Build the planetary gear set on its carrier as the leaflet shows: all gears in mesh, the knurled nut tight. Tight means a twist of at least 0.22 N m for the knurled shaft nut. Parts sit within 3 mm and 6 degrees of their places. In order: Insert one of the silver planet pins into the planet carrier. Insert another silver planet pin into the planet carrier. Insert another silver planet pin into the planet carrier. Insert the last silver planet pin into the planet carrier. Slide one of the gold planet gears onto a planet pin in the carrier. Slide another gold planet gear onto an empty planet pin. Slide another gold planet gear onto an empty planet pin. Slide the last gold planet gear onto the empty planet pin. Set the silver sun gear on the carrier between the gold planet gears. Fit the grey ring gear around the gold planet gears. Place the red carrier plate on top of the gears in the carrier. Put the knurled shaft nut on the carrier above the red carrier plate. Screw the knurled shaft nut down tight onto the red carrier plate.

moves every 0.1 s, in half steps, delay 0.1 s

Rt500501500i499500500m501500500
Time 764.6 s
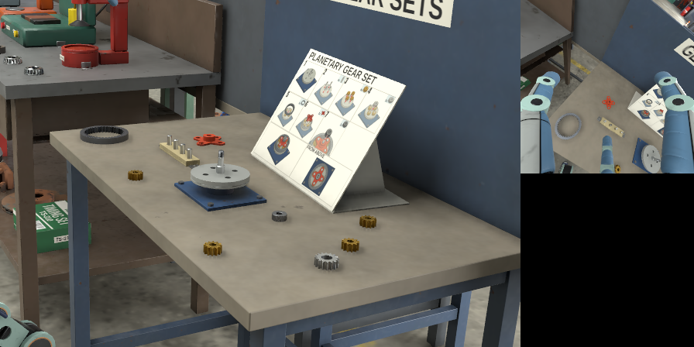C518 R412548768560558555565504424142t500418647i571541647m429541647e308500679

R506510497498500502500t500512500i490494500m510494500
R511524494493502507500
R523546490488502514500t500510499i491495499m509495499
R536566486483502521500t500507499i491495499m509495499
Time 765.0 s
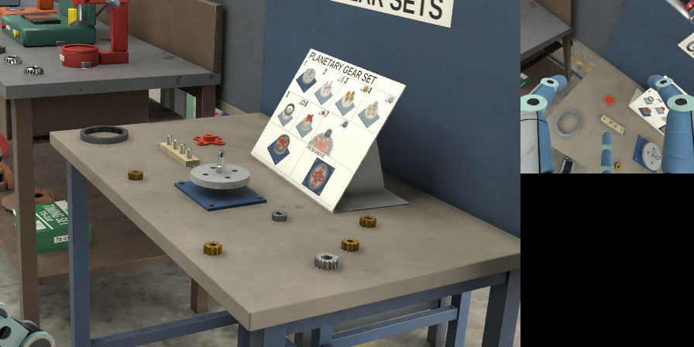C518 R414554767557564551564504424123t500430647i560535647m440535647e311499683

R544580483480504525500t500506500i490495500m510495500
R546588483478504528500t500506500i490494500m510494500
R548590481478504528500t500506500i489494500m511494500
R548592481478506528500t500507500i490494500m510494500
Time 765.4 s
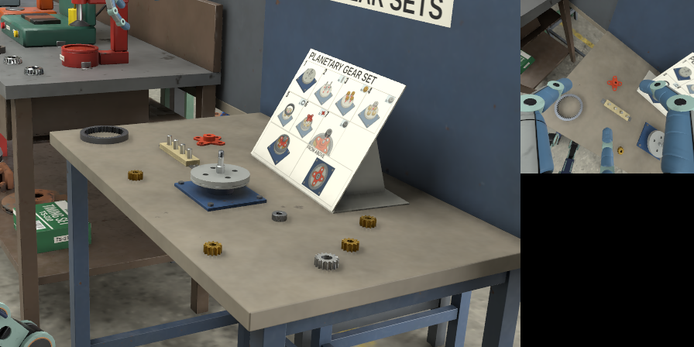C518 R424573763543582538562504421100t500438646i549528647m451528647e325497696

R546592481478506528500t500508500i490494500m510494500
R548590481476504528500t500508500i490494500m510494500
R548592481476504528500t500509500i490494500m510494500
R548594481478504528500t500509500i490494500m510494500
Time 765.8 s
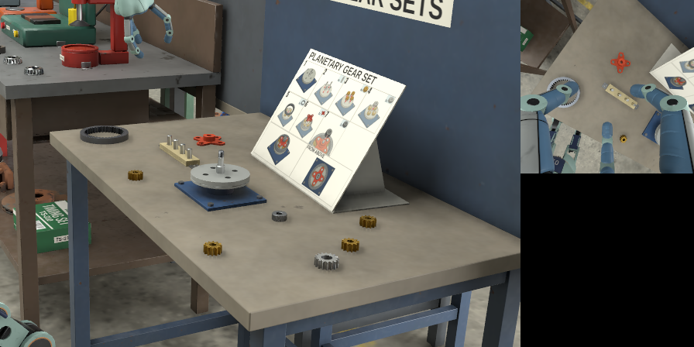C518 R434593758525594521558503419075t500448646i537521647m463521647e347500709

R546592481478504526500t500511500i490494500m510494500
R546592481478504526500t500512500i490494500m510494500
R540592484481504523500t500512500i489494500m511494500
R532590487485504519500t500512500i489494500m511494500
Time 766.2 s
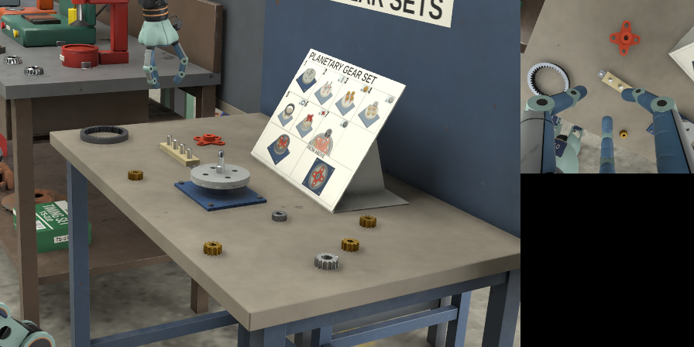C518 R442611754508599507556501417051t500460647i527515647m473515647e364507717

R523574490490502512500t500512500i495497500m505497500
R512552496495502507500t500512500i495497500m505497500
R504528497t500511500
Rt500505498i490494496m510494496
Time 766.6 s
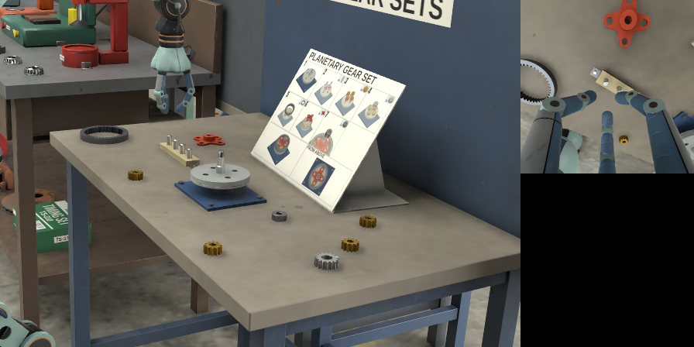C518 R446626753499600500554501416027t500477647i518510647m482510647e379517723

R500502500t500504500i499499500m501499500
Rt500507498i491495496m509495496
Rt500499501i503502502m497502502
R498508502t500500501i503502501m497502501
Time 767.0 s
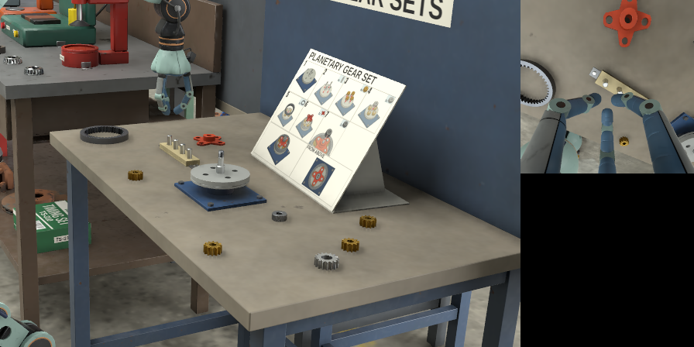C518 R446626753500600501554501416014t500483645i512507645m488507645e379517723

R498520502
R499540506498500500500
R499558508
R499562506
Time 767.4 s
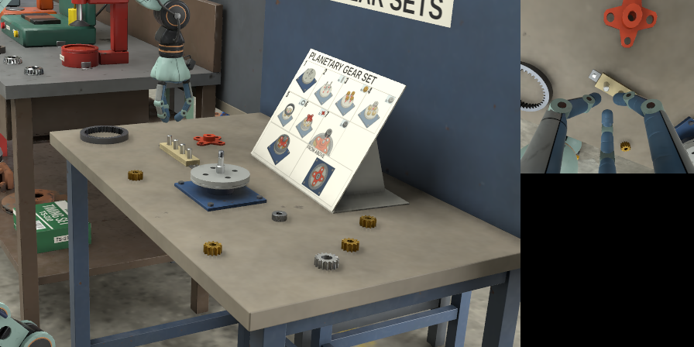C518 R446632753499600500554500416021t500481647i516509646m484509646e381519724

R498552502
R500540500
R500532500
R500520500
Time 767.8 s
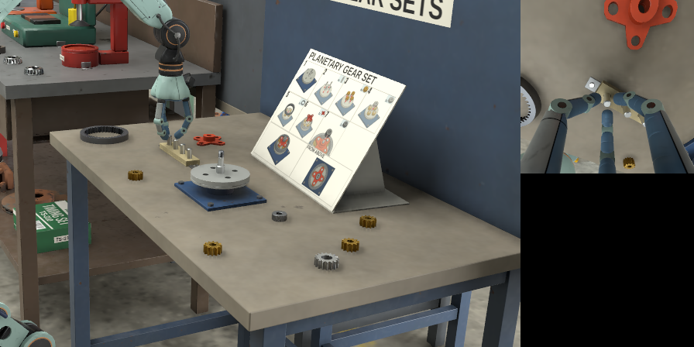C518 R446644754499600500554500416022t500481647i516510646m484510646e386525727

R500508500
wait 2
Rt500502500
Rt500505500i496498500m504498500
Rt500505500
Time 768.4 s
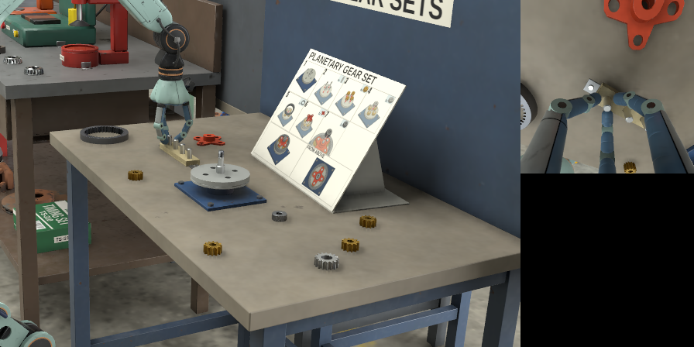C518 R446645754500600500554500416021t500482647i516510646m484510646e386525727

Rt500505500i496498500m504498500
Rt500505500i496497500m504497500
Rt500505500i496497500m504497500
Rt500506500i496497500m504497500
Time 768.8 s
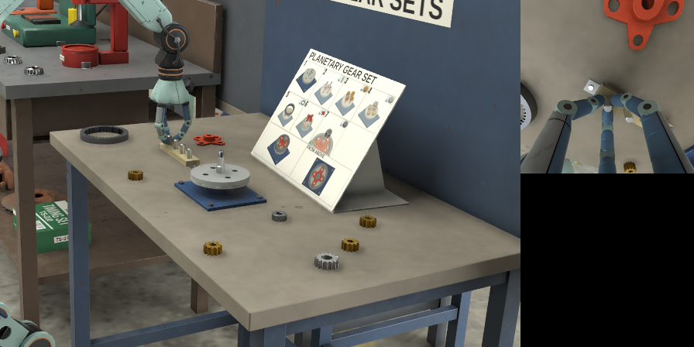C518 R446645754500600500554500416010t500488647i512507647m488507647e386525727

Rt500503498i497498498m503498498
Rt500506496i493496495m507496495
R500502500t500509494i489494493m511494493
hold
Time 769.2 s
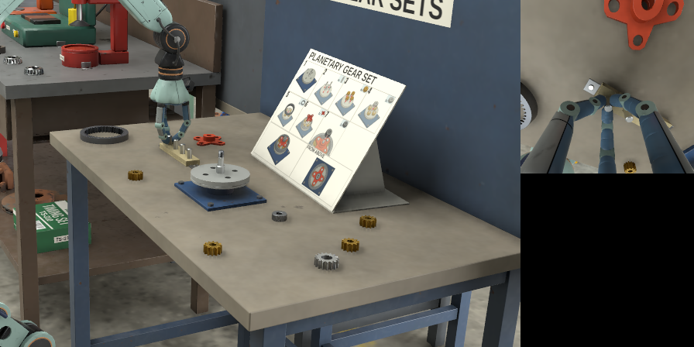C518 R446645754500600500554500416008t500490647i511506646m489506646e386525727

R500488500
R500470500t500508496
R501442496
R504418489
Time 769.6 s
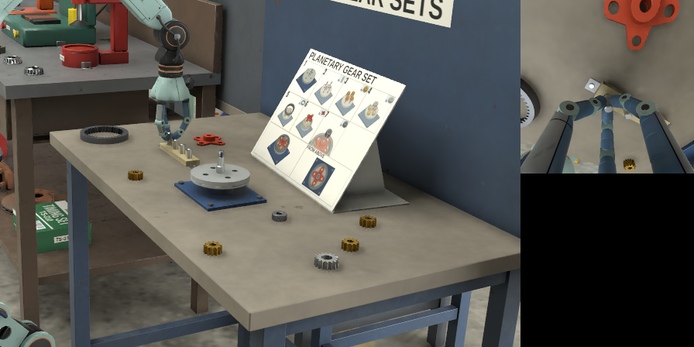C518 R445640754500600500554500416007t500490646i510507646m489506646e383522726

R514410472
R523414450
R534434428
R540458413
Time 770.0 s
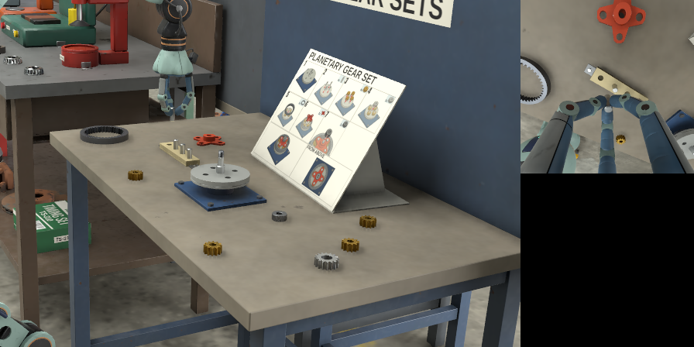C518 R449622746500600500554500416007t500490646i510507646m489506646e379516719

R545480406
R546494400
R546500400
R545500398
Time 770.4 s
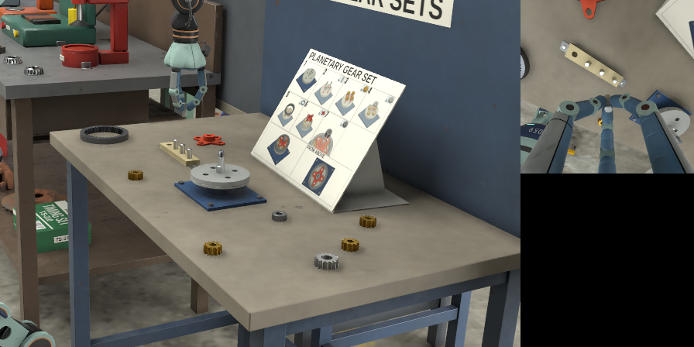C518 R459618725499600500554501416007t500490646i510507646m489506646e383517711

R546500400498500498500
R546502400
R546506400
R546512400
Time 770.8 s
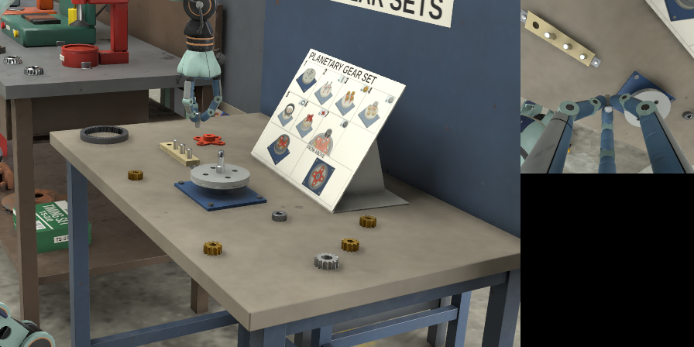C518 R469618703500600500554500416007t500490646i510507646m489506646e391521703

R539530411
R533550426
R523556452
R509548480
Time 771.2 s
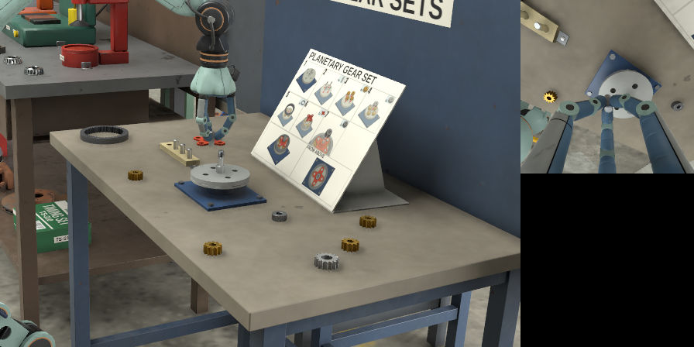C518 R477626685500600500554500416007t500490646i510507646m489506646e399529696

R502528498
R498512500
R500502500
hold
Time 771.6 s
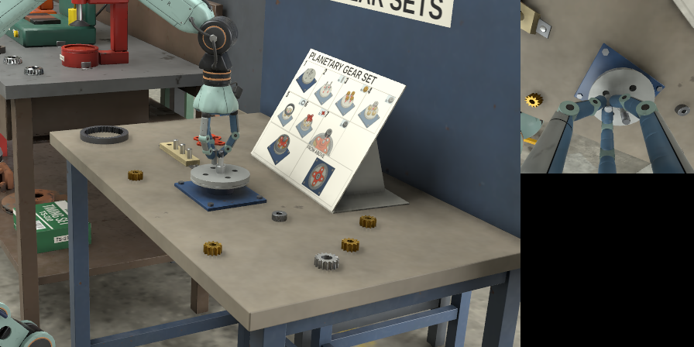C518 R478631684500600499554500416007t500490646i510507646m489506646e400530695

hold
R498502502
R497508505t500507496i490493494m511495494
R499512504
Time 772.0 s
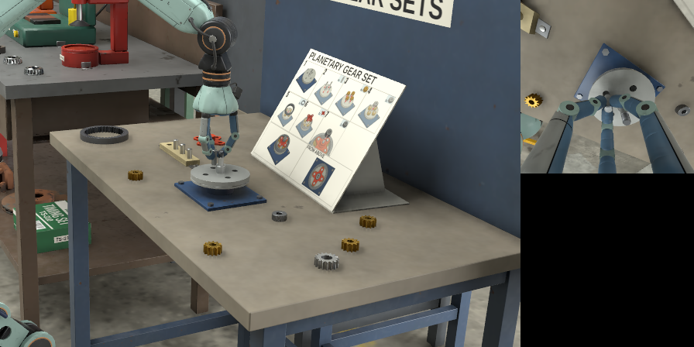C518 R477632684500600499554499416007t500490646i510506646m489506646e400530696

R501512504
R500514502
R498516500
R500514500
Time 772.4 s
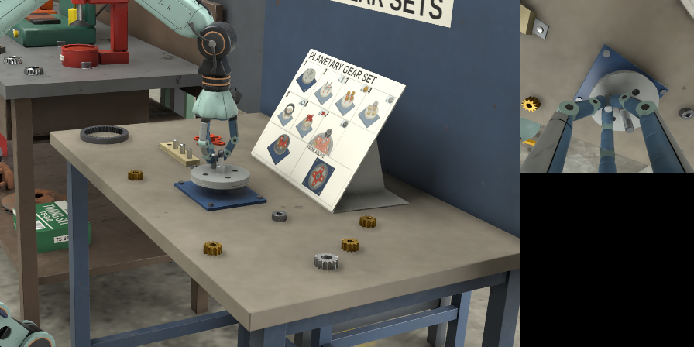C518 R477635685500600499554499416007t500490646i511506646m490506646e401531696

hold
R500502500502500500500
hold
Ri490494495
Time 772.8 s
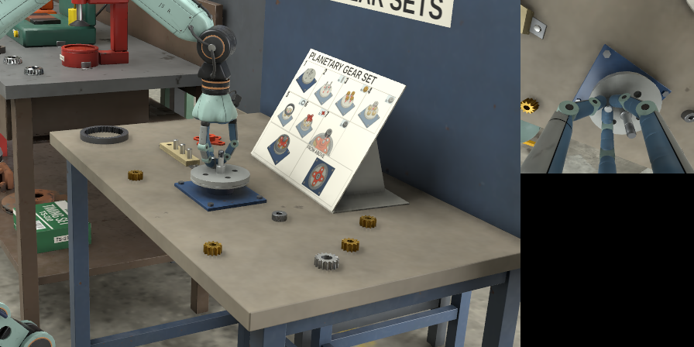C518 R477636685500600500554500416007t500490646i511506646m490506646e402532695

Rt500503499i495497498m505498498
R500498500t500499500i501500500m499500500
Rt500498500i502501500m498501500
R500498500t500496500i504502500m496502500
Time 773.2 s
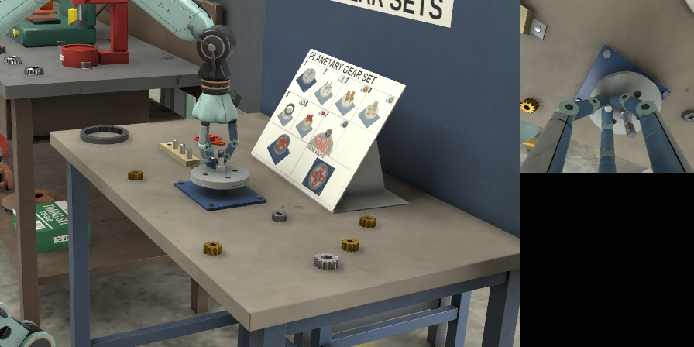C518 R477636685500600500554500416010t500488647i512507647m488507646e402532695

R500488500t500493500i505503500m495503500
R500474500i504502500m496502500
R494456513
R487438532
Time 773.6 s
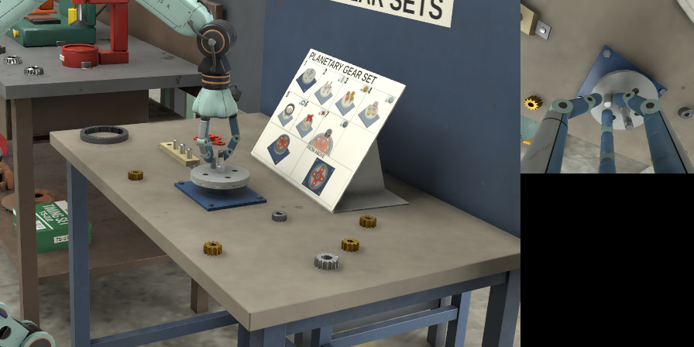C518 R477630686500600500554500416021t500482647i516509646m484509646e399529696

R476440556
R467456578
R459476591
R458490595
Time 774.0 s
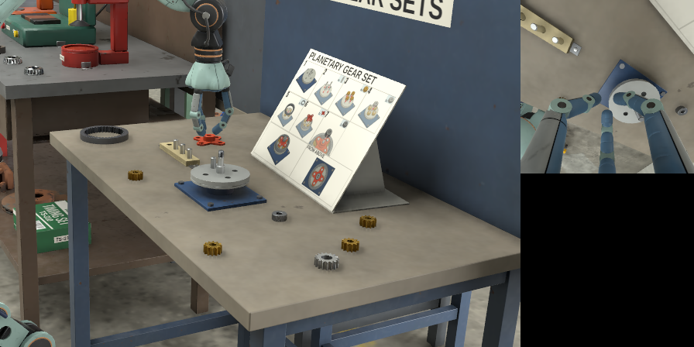C518 R470621701501600500554500416022t500481647i517509646m483509646e391521703

R458498597
R458500597
R458500597
R460502595
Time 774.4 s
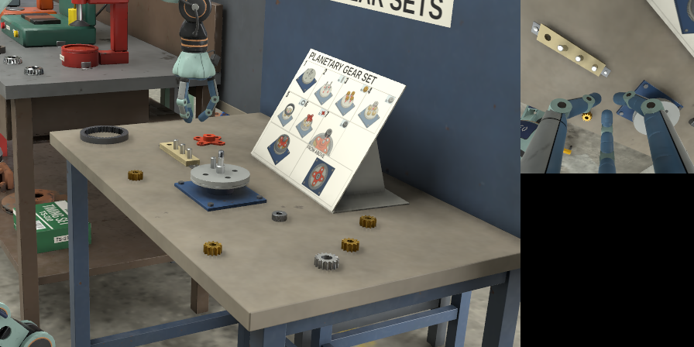C518 R461620723500600500554499416022t500481647i517509646m483509646e384518712

R461514593
R461530589
R467552576
R476574554
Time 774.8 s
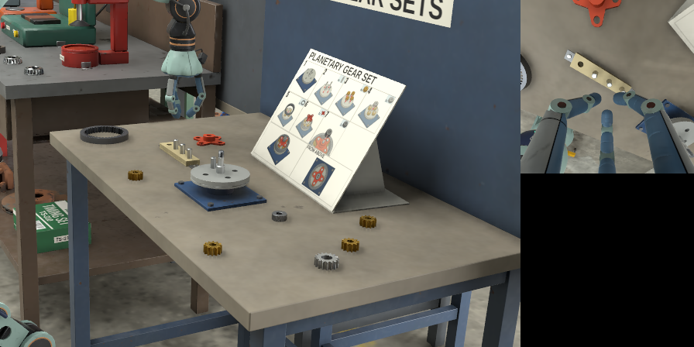C518 R452627741500600499554499416022t500481647i517509646m483509646e382518719

R486578530
R496568513
R498552502
R500540500
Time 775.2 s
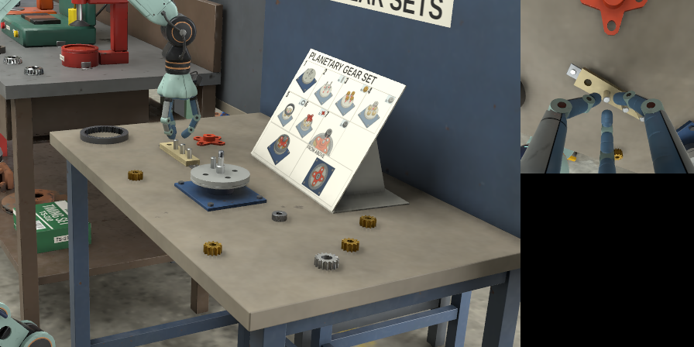C518 R451642745500600500554500416022t500481647i517509646m483509646e387524723

R500524500
R500510500500498500500
hold
hold
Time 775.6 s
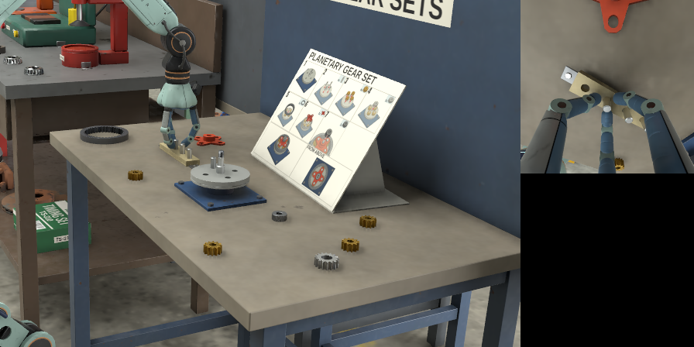C518 R451645746500600500555500416022t500481647i517509646m483509646e389526723

Rt500501500i499500500
Rt500505500i496498500m504498500
hold
Rt500505500i496498500
Rt500505500i496498500m504498500
Rt500505500i496498500m504498500
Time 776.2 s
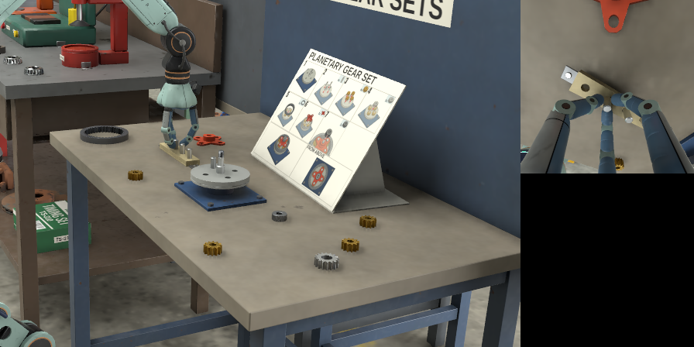C518 R451645745500600500555500416013t500487647i513507647m487507646e389526723

Rt500505500i496497500m504498500
Rt500502499i498499499m502499499
Rt500504497i494496496m506496496
Rt500508495i490494493m510494493
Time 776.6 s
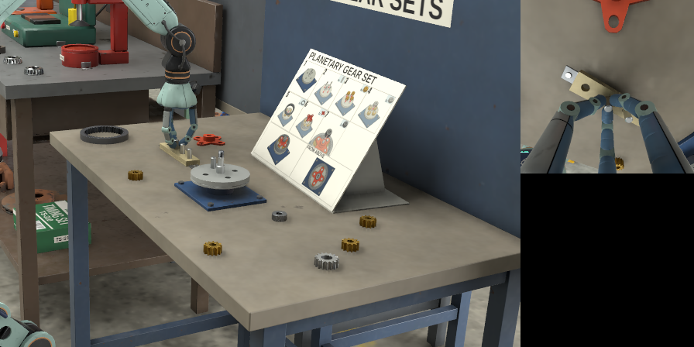C518 R451645746500600500555500416009t500489648i511506648m488507647e389525723

Rt500509495i489494493m511493493
R500488500m510494494
R500470500
R503444495
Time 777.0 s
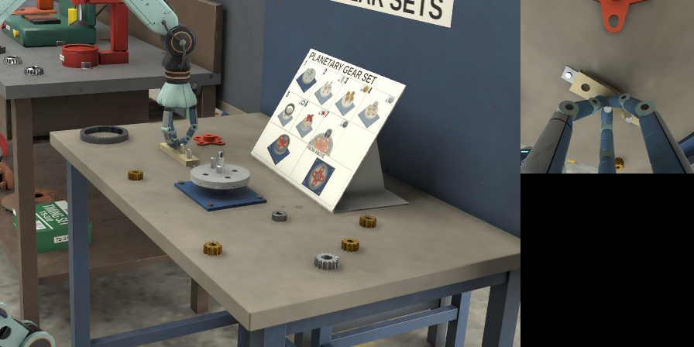C518 R451643745500600500555500416007t500490646i510506646m489506646e388524723

R507420491i490494495
R515410476500498500500
R526414456500494500500
R539434436500492500500
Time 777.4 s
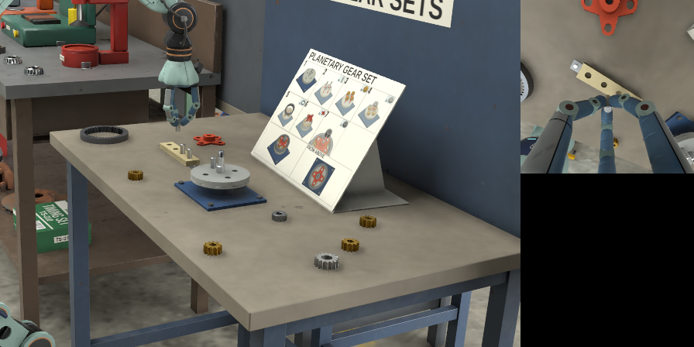C518 R453626742500600500556500417007t500490646i510506646m489506646e382518718

R549456420500492502500
R554478413498490502500
R555494409498488500500
R555500407498490500500
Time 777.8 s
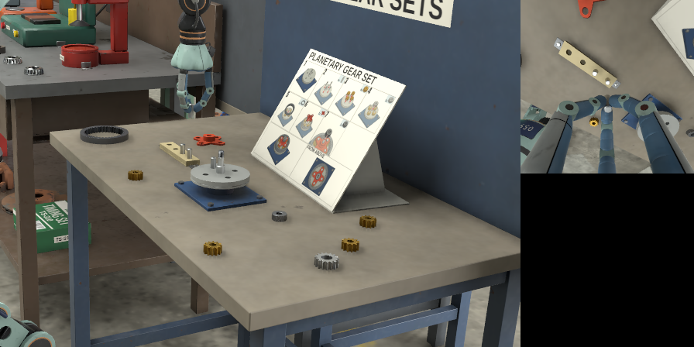C518 R462618727500600500561501421007t500490646i510506646m489506646e385518713

R555500407500490500500
R555500407500488498500
R555502407498488498500
R555506409498490500500
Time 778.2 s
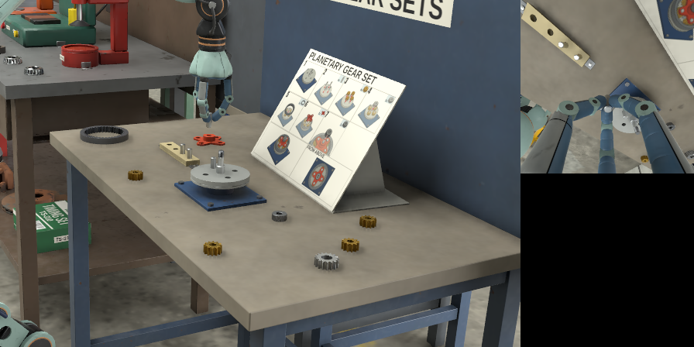C518 R476618704500600500568501427007t500490646i510506646m489506646e396526703

R555514409500490500500
R549532420500490498500i490494494m511495495
R541550433500492498500
R524554458
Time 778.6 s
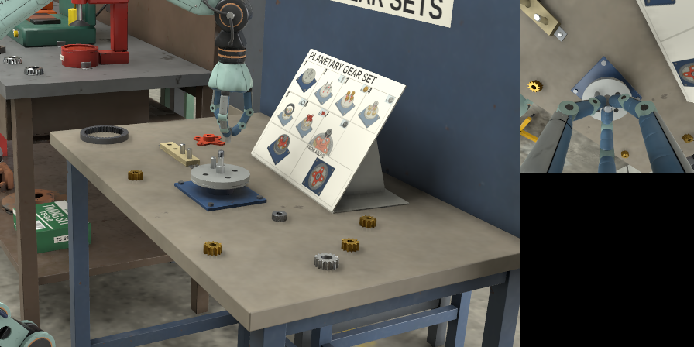C518 R487623685499600501574501432007t500490646i510506646m489506646e406537694

R509548482498498498500
R502530498
hold
R500502500
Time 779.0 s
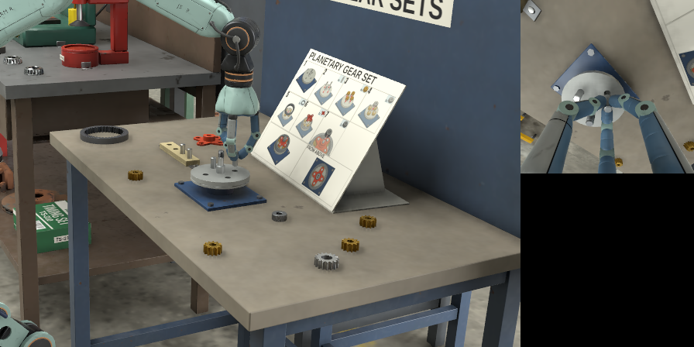C518 R489631681500600500575500433007t500490646i510506646m489506646e408541692

hold
hold
R500504500
R500510500
R502512500
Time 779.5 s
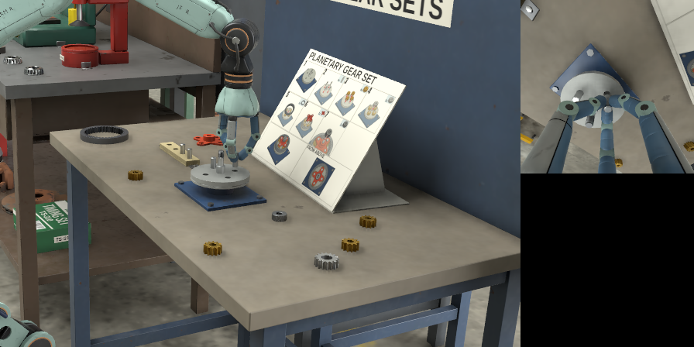C518 R489632681500600500574500433007t500490646i510506646m489506646e408541692

R502512500
R500516500
R498518500
R500514500
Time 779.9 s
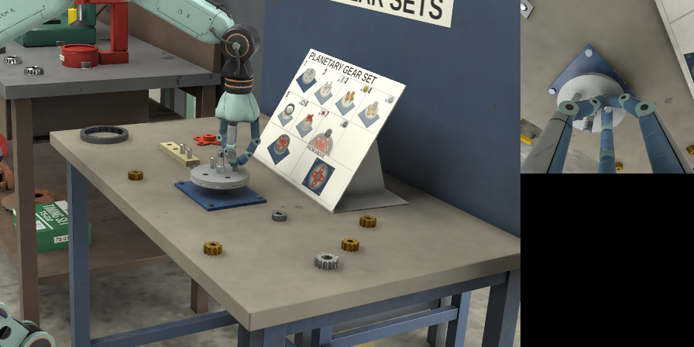C518 R489635681500600500574500433007t500490646i510506646m489506646e409542692

hold
hold
Rt500506497i493496496m508497496
R500500500t500502499i498499499m502499499
Rt500499500i501501500m499501500
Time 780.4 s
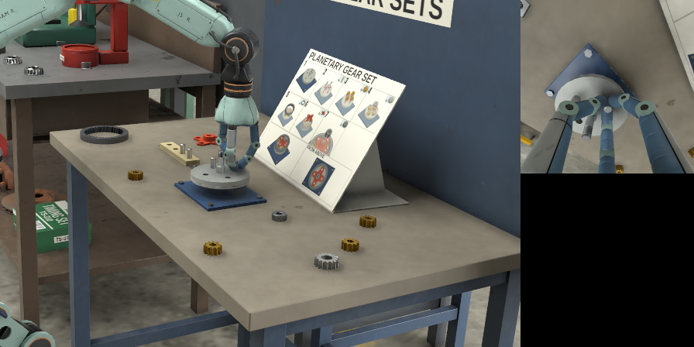C518 R489636681500600500574500433007t500490646i510506646m489506646e409542692

R502496500t500497500i503502500m497502500
R500484500t500494500i504502500m496503500
R498466502t500492500i505503500m495503500
R492444511t500495500i504502500m497502500
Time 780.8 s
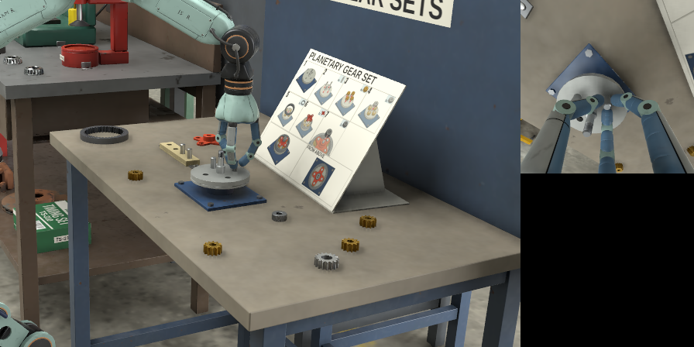C518 R489632682500600500575500433018t500483646i514508646m485509646e408541693

R484434527
R468446555
R453466578
R449484589
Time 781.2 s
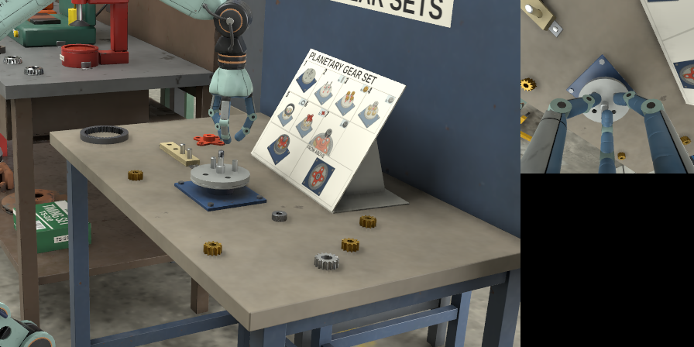C518 R483621692501600499574499433022t500481646i516509646m483510646e400531699

R447494591
R447498589502502502500
R445500589
R445502591
